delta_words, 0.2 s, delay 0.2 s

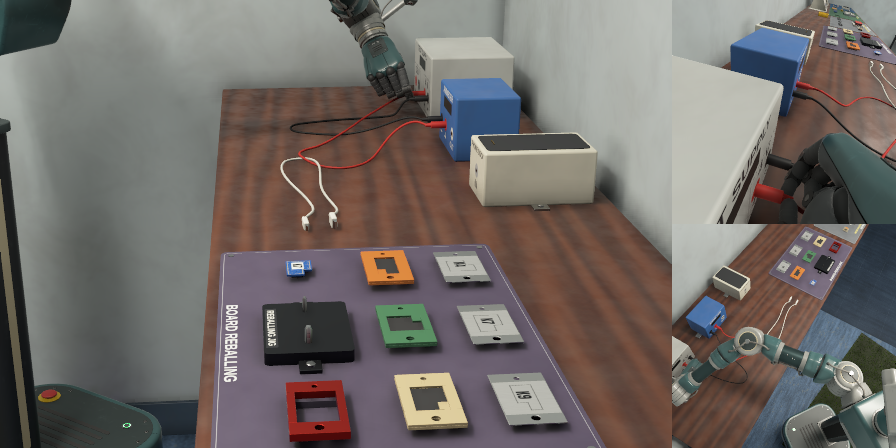R 145 508 2023, 45 89 -3, 1 -4 -100, 0, tips 14 41 103, 19 54 108, 7 45 62, -10 43 56, -22 42 51. Base. Camera 536, 0 35 94, 100 0 0

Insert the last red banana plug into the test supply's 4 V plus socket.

R right 11 up 2 away 3 tipaway 0 open 1t506520488i505478484m500499501r500500500l500500500 B500500500
